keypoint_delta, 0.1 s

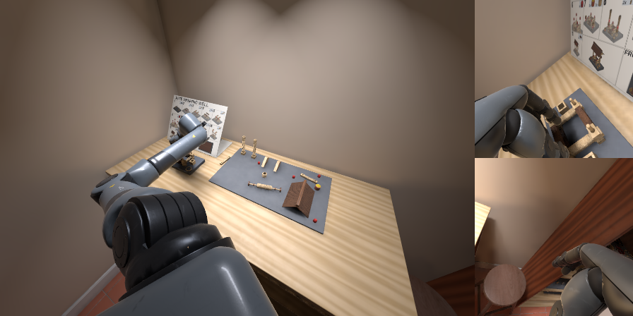R 562 260 -77, 0 100 0, 87 0 50, 96, tips 17 -13 122, 29 106 123, 6 107 125, -18 107 121. L -280 495 662, 0 100 0, 88 0 -48, 13, tips 17 -27 126, 26 -76 128, 6 -37 99, -13 -40 63. Base. Head 60 39. Camera 1399, 0 63 78, 100 0 0

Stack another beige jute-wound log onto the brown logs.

R500500500 L500500500542500477457500523t500534497i503472496m500494476r500500503 B500500500
